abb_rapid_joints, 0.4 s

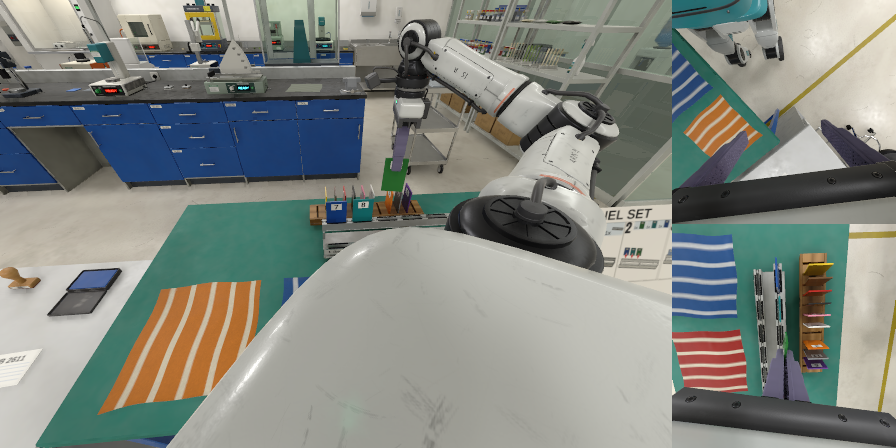R joints 87 108 -68 90 -89 110 -40, 234 -646 250, 0 0 -100, 38 -93 0, 3. L joints 128 40 -101 102 -59 97 -118, 405 173 338, 0 0 -100, 0 100 0, 128. Torso joints 393. Base. Head -62 42. Camera 109 -74 549, 35 -66 -67, -88 -47 0
T_ROB_R: MoveAbsJ [87.3,108.3,-67.9,90.5,-89.1,109.5,-39.8], vmax, fine, tool0;
T_ROB_R: g_MoveTo 2.9;
T_ROB_L: MoveAbsJ [127.7,40.0,-100.9,102.5,-59.1,97.5,-118.2], vmax, fine, tool0;
T_ROB_L: g_MoveTo 128.0;
Set_torso [393.0];
Set_base [0.0,0.0,0.0];
Set_head [-62.0,41.9];

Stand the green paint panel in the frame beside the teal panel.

T_ROB_R: MoveAbsJ [79.4,112.8,-70.7,95.2,-84.7,99.2,-48.4], vmax, fine, tool0;
T_ROB_R: g_MoveTo 0.0;
